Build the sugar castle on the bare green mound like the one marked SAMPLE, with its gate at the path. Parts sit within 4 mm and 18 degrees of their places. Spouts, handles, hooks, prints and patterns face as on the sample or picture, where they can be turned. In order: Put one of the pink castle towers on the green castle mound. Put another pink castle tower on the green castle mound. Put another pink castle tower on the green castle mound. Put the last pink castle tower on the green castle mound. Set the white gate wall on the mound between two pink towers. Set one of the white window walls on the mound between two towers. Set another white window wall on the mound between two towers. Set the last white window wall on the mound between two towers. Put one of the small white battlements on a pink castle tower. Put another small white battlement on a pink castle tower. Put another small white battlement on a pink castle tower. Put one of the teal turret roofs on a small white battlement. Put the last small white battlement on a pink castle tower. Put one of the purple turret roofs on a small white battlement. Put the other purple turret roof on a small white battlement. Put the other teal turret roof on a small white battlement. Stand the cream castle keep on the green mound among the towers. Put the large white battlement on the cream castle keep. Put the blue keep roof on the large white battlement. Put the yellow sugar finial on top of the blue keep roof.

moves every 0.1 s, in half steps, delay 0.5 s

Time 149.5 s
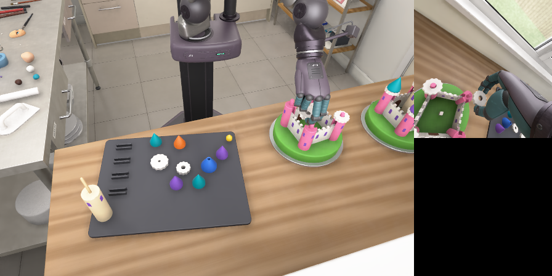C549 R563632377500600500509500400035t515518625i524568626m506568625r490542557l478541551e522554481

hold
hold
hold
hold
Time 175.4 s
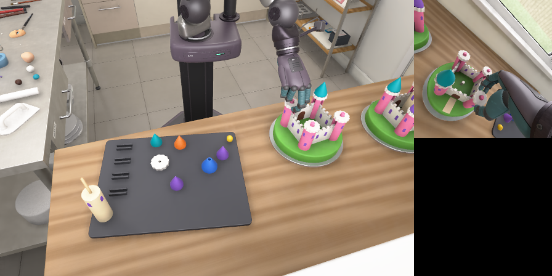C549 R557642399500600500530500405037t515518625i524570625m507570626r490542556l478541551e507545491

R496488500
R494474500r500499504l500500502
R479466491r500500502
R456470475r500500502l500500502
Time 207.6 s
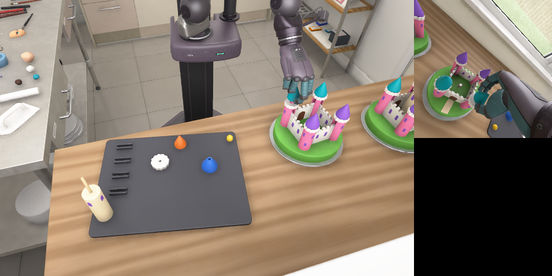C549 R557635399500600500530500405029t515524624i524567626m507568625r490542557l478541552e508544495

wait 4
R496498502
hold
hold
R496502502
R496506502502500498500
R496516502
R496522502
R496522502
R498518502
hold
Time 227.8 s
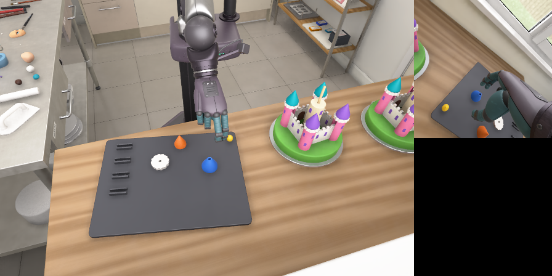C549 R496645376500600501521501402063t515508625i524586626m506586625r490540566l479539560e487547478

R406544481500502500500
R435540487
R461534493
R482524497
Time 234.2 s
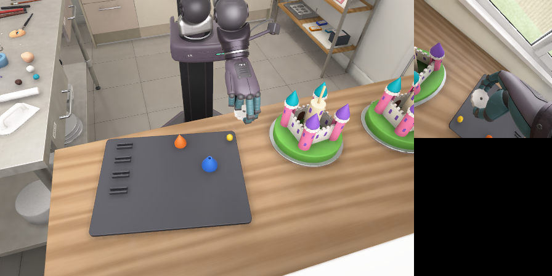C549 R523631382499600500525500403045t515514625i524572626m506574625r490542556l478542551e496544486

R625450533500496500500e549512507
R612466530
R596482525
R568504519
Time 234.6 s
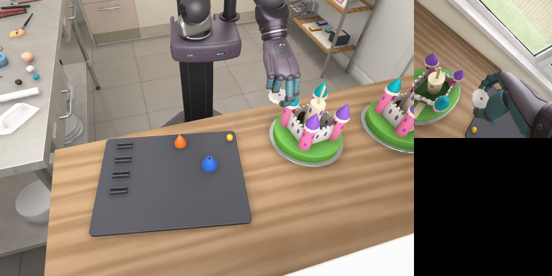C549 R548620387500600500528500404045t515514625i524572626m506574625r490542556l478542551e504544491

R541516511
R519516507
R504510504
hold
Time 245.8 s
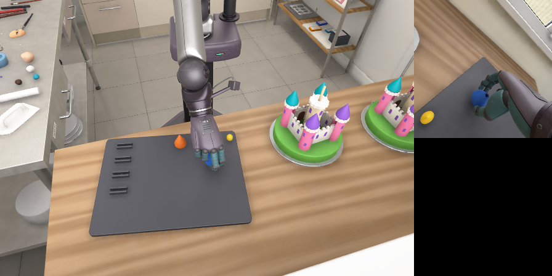C549 R501662367500600500530500404038t515517624i524571626m506571625r490540559l479539554e482557462

R607418542
R607418542e550484557
R607416542e544488553
R607418544e539492547
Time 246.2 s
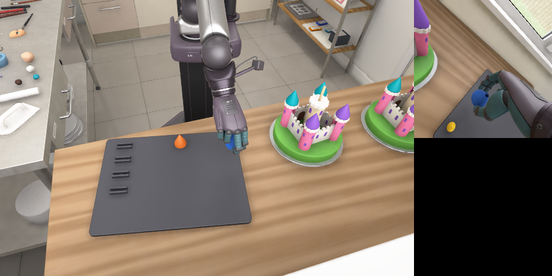C549 R518649373500600500530500404038t515517624i524571626m506571625r490541557l479540552e496550474

R607418544e533494542
R605418545e531496536
R605424543e530500528
R601430541e530502522
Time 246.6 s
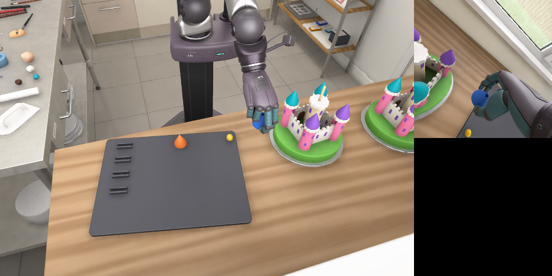C549 R536636379499600500529500404038t515517624i524571626m506571625r490542557l478541551e504547484

R593448538e529506514
R579468533e529508510
R556492524e524508504
R533510516e518506501
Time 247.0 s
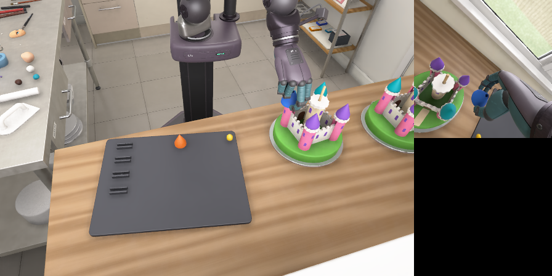C549 R554623386499600500529500404038t515517624i524571626m506571625r490542557l478541551e509546490

R515512509e510504499
R504508506500498498500e506502500
Re502502500
hold
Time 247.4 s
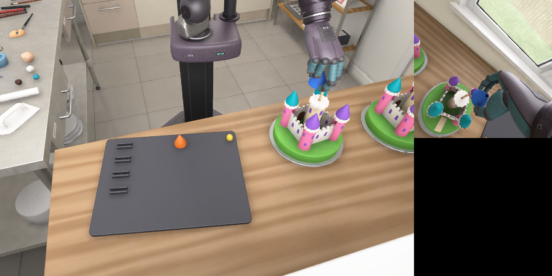C549 R569615391499600500529500404038t515517624i524571626m506571625r490542557l478541551e514547492

hold
hold
hold
hold
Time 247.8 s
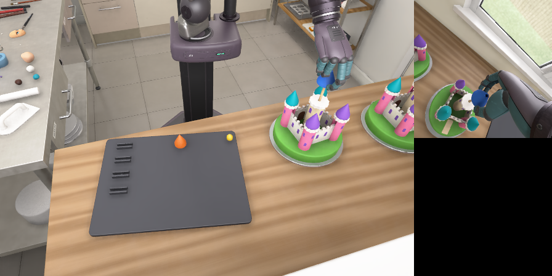C549 R572617392500600500530500405038t515517624i524571626m506571625r490542557l478541551e515547492

hold
R498502500502500498500
R500506498506500496500
R500516498
R498522500504500496500
R496518502
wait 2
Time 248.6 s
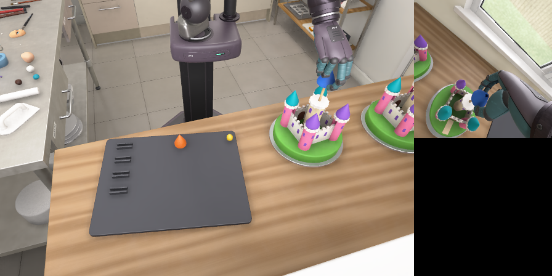C549 R572617392500600500530500405038t515517624i524571626m506571625r490542557l478541551e515548492

hold
hold
R498514502
R498530502
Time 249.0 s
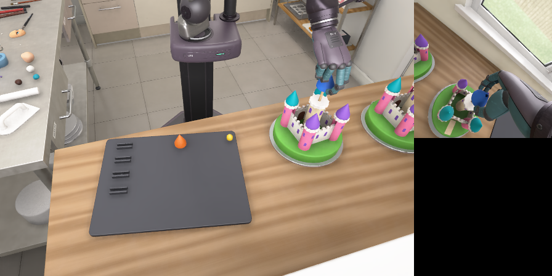C549 R572620392502600502530502405038t515517624i524571626m506571625r490542557l478541551e515548491

R498546502
R498548502
R498544502
R498534502
hold
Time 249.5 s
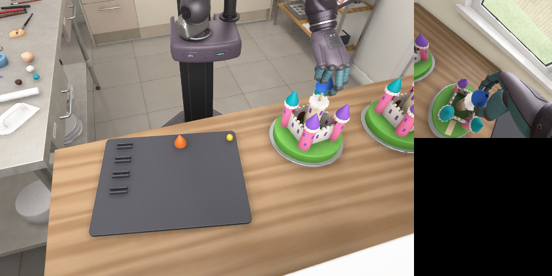C549 R572621392503600502530502405038t515517624i524571626m506571625r490542557l478541551e516548490

R496508502
hold
hold
Rt501507499i499496499m500497500r500501500
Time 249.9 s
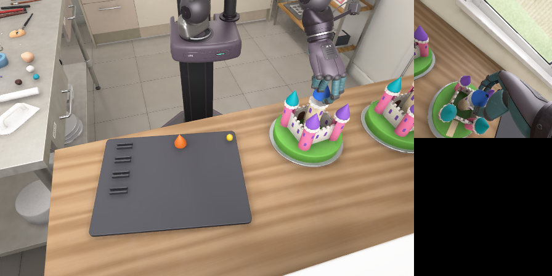C549 R573629392502600502530502405038t515517624i524571626m506571625r490542557l478541551e517549489

Rt500502500i500499500m500499500
Rt500499500i500501500m500501500r500499500
R498500502t500497500i500503500m500504500r500499500
Rt500495500i500505500m500505500
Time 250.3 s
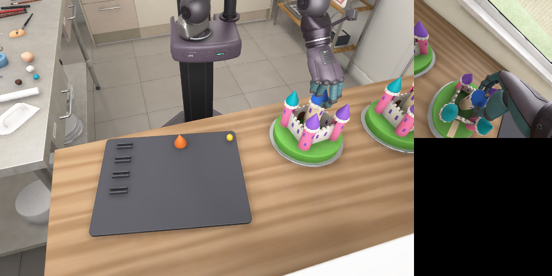C549 R572631392503600502530502405038t515517624i524571626m506571625r490542557l478541551e517550489

Rt500492500i500511500m500510500r500499502l500500503
Rt500497500i500508500r500499506l500499503
Rl501498506
R498494502
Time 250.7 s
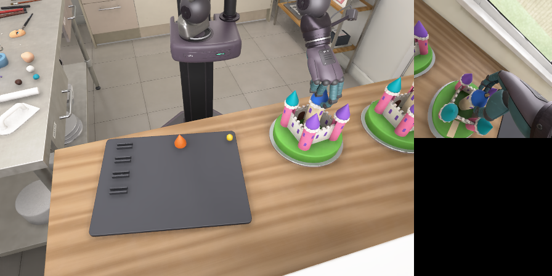C549 R572631392502600502530502405042t515515625i524572626m506572625r490542557l478541551e517550489

R498482500t500501500r500500502l500500503
R498464500r500500502l500500502
R496440502l500500502
R496426502r499500502
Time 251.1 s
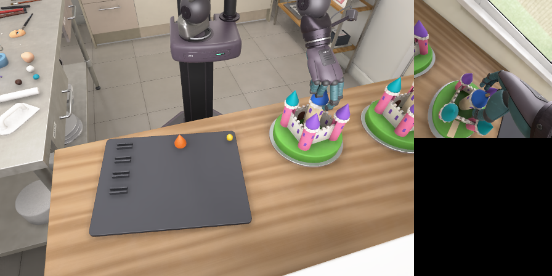C549 R572631392502600502530502405057t515510625i524582626m506582625r491540562l478540555e517550489

R496440502
R496462502r500500501
hold
hold
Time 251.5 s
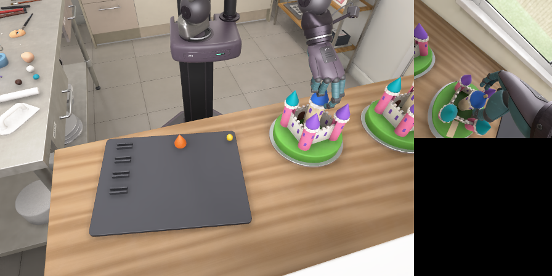C549 R573627392503600502530501405056t515511625i524582626m506582625r491540564l479539559e516549490

hold
hold
R462502501498496500500t500512500i500488500m500488500
R424508497498492500500
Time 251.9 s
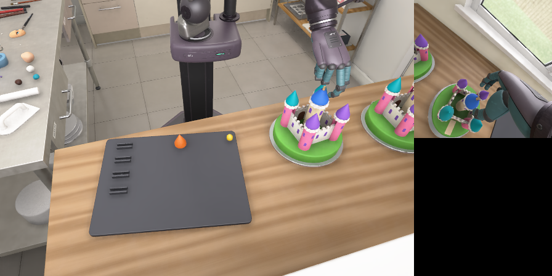C549 R572619392503600502530502405056t515511625i524582626m506582625r490540566l479539559e515548491

R391528496498490500500t500511500i500493500m500490500
R381548496498490500500t500504500i500496500m500496500
R384568498498490502500t500500499i500497500m500499500
R386576498498488502500t500505499i499495499m500497499r500500499l500500499
R386580498498488502500t500501500i500499500m500499500r500500501l501500500
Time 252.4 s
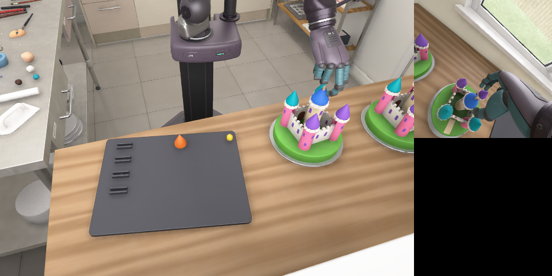C549 R568620392502600502532501405039t515519625i524573626m506573625r490540566l479539559e512547491

R383580496498490502500r500500501
R383580496498490502500l500500501
R386580498498490502500
R390578498500490500500
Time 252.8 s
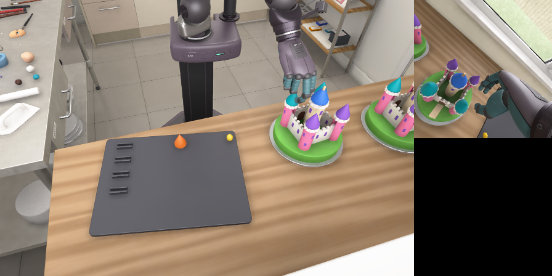C549 R550629391502600501537501407030t515524624i524568626m506569625r490540565l479539559e503544491

R396576499500490500500
R412570498498490500500
R428562499
R452550499
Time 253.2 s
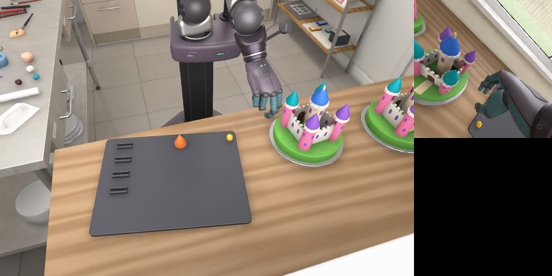C549 R531642391500600500543500410029t515525624i524568626m506568625r490540566l479539560e495544487

R470538500500498500500
R486524503500498500500
hold
R496504502
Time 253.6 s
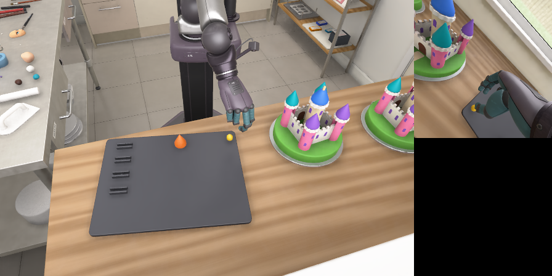C549 R516654391500600500548500412029t515525624i524568626m506568625r490540566l478539560e485547480

hold
hold
hold
hold
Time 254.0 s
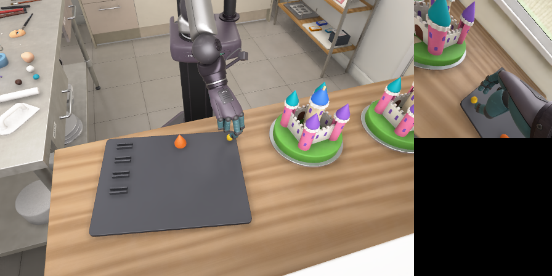C549 R513659390500600500549500413029t515525624i524568626m506568625r490540566l478539560e481548477

R500518502
R500536502
R498546502
R498544502
R498528502
R498516502
hold
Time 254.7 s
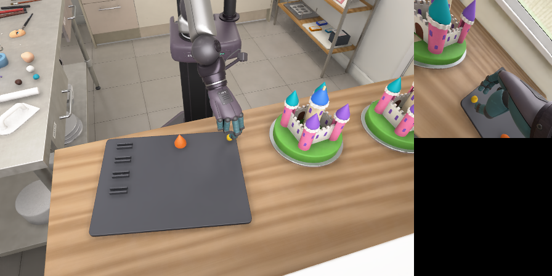C549 R513661391500600500549500413029t515525624i524568626m506569625r490540566l478539560e480549475

hold
hold
hold
Rt500505500i500494500m500495500
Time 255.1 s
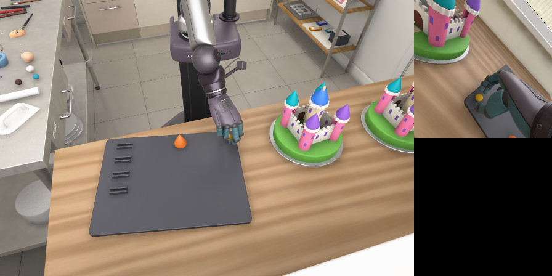C549 R513668390500600500549500413029t515525624i524568626m506569625r490540566l478539560e477552471

hold
Rt500505500i500493500m500495500
Rt500505500i500493500m500495500
Rt500504500i500493500m500495500
Rt500505500i499493499m500495500
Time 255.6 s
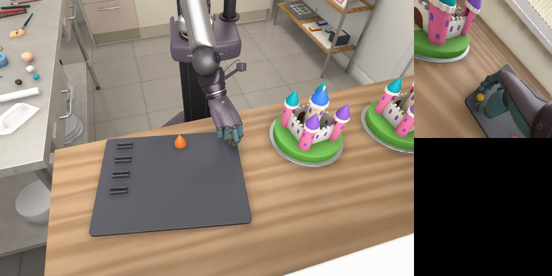C549 R513668390500600500549500413027t515525624i524567626m506567625r490540566l478539560e477552470

Rt500500499i499498499m500495500
Rm500494500
Rt501507499i499495499m500499499r500500499l500500499
Rt501513497i499493498m500499498r500500497l500500497
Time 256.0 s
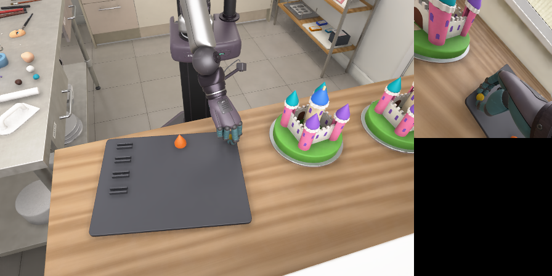C549 R513668390500600500549500413014t515531625i524559626m506560626r490540566l478539560e477552470

R500488502t501512498i499494499l501500497
R502472502500502500500i499494498m500497498r500500497
R508448501t502509498r500500497l501501498
R520426503500506500500l500500498
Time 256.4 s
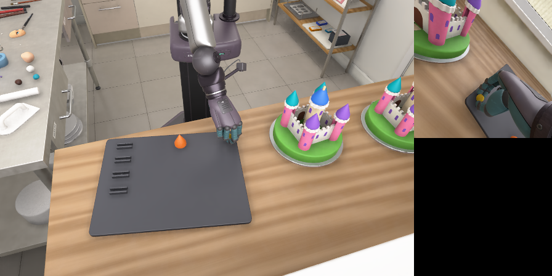C549 R513668390500600500549500413013t515530625i524557626m506557626r490540566l478539560e477552470

R538408503500508500500r500500497l500500498
R563394506500510500500r500500497l500500498
R585390506500510500500
R599394507500510500500
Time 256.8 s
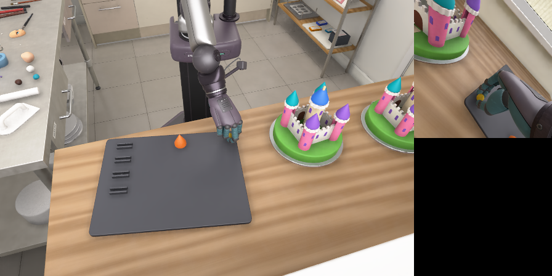C549 R513665390500600500548500412011t514532625i524557626m506558625r490540562l479540556e479550473

R609400506500510500500r499501499l500501499
R617406508500512500500
R621410507500512500500
R625414509500512500500t503509498r500501499e562504530
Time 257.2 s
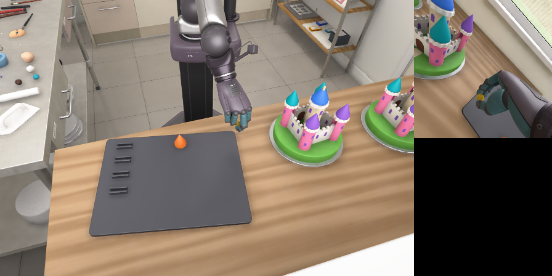C549 R522649391500600500544500410011t514532625i524557626m506558625r491540559l479540554e491545483

R623416509500512500500
R621420509500510500500
R613428508498510500500
R599438507498508500500
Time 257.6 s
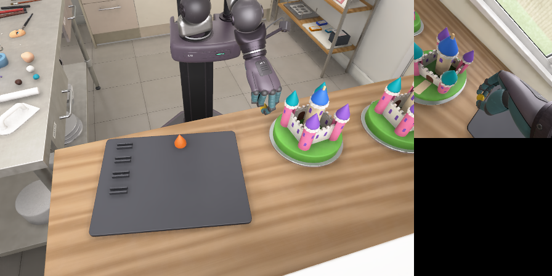C549 R540634391500600500539500408011t514532625i524557626m506558625r490541558l478541553e500544491

R581456506500508500500
R559478506
R536494505
R518500503t502510497r500501499l500500499
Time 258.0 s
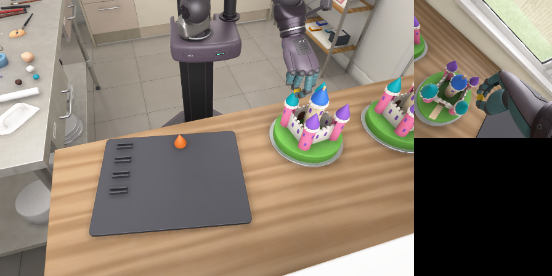C549 R560621392499600500533500406011t515532625i524557626m506558625r490542558l478541553e510545493

Ri498493498
Rl500501499
hold
hold
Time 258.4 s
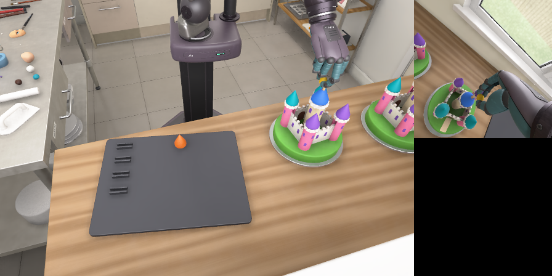C549 R571616392499600500530501405011t515532625i524557626m506558625r490542558l478541553e516548493

hold
hold
hold
hold
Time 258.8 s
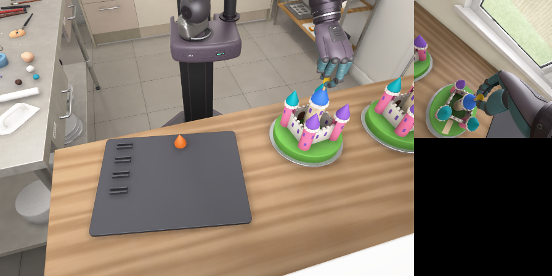C549 R572617392499600500530501405011t515532625i524557627m506558625r490543557l478542552e516548492

R496502504498500498500
R496508504
R496516504
R496524504
R498524502
R498520502
R498512502
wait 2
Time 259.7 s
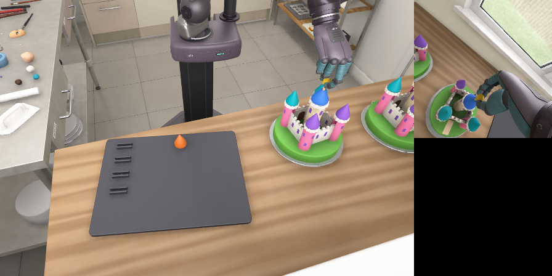C549 R572618393500600499530499405011t515532625i524557627m506558625r490543557l478542552e516548493

hold
Rt501505499i499496499m500498500
Rt500499500i500499500m500499500
Rt500498500i500502500m500502500
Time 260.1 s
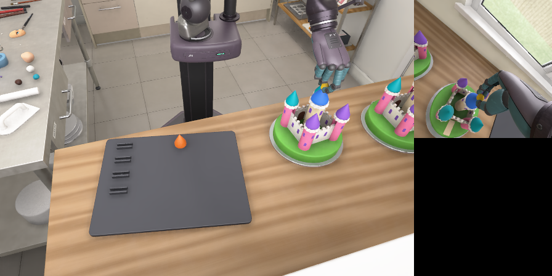C549 R572621393500600499530499405011t515532625i524557626m506558625r490543557l478542552e517548492

Rt500496500i500504500m500505500
Rt500491500i500509499m500511500r500500502l500499501
Rt501480500i499525499m500521500r500498503l501497503
Rt501476499i499529498m500520500r500497504l500499503
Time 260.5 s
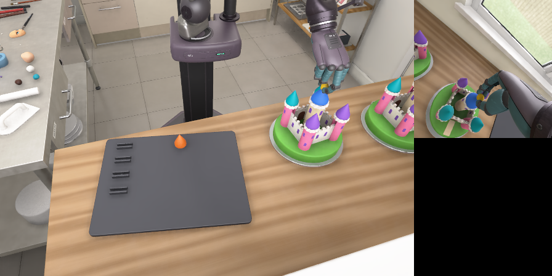C549 R572622393500600499530499405012t515531625i524558627m506559625r490543557l478542552e517548492

Rt500483499i499521499m500519500r500498504l501498503
Rr500498503l501500505
Rt500498500i500501500r500500502
Rr500500502
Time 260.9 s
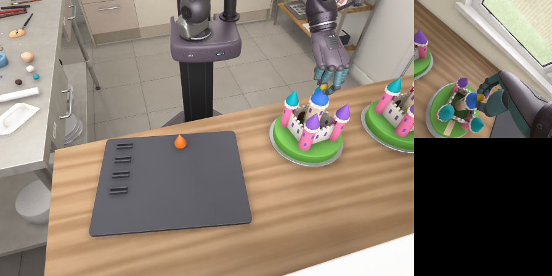C549 R572622393500600500530500405026t515524625i524564626m506567625r490542558l478541552e517548492

Rr500500502l500500501
Rr500500502
hold
R498488502r500501501
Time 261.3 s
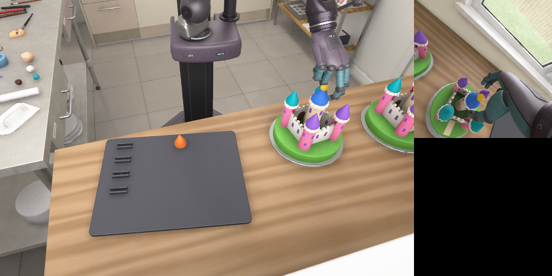C549 R572622393500600499530500405070t515504624i523590625m507589626r490539563l479539557e517548492

R496472502r500501501
R489454515
R476440534
R458434561
R442432584
R431436601
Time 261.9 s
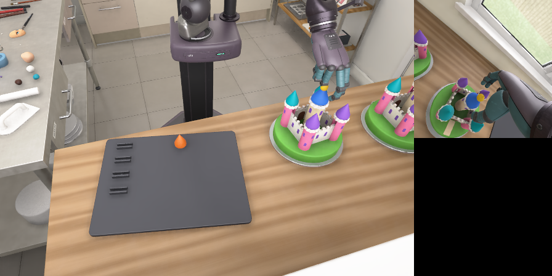C549 R572621393500600500530500405070t515504624i523589625m507589626r490540565l479539559e517548493

R427440607
R431448603
R436458593
R449474576502500502500
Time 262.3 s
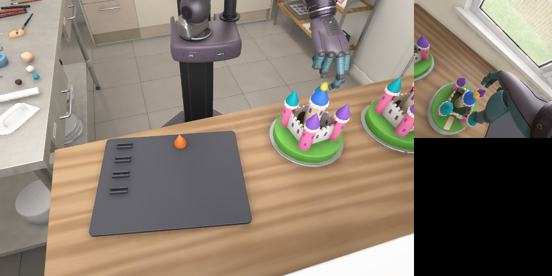C549 R569612398500600499530499405070t515504624i523589625m507589626r490540566l479539559e509544500

R462490557
R476502536
hold
R493502509
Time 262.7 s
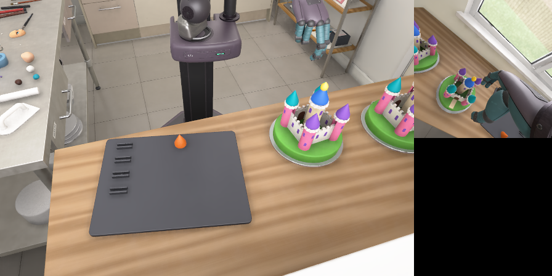C549 R559604413501600499530499405070t515504624i523589625m507589626r490540566l479539559e496540510

hold
hold
hold
hold
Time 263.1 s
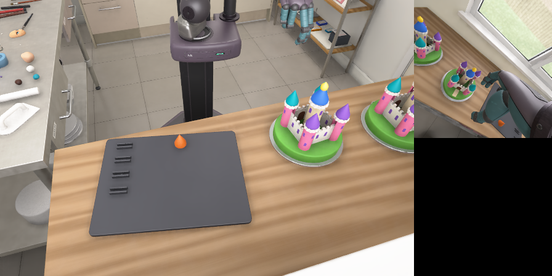C549 R552601424500600500530500404070t515504624i523589625m507589626r490540566l479539559e483539516

hold
hold
hold
hold
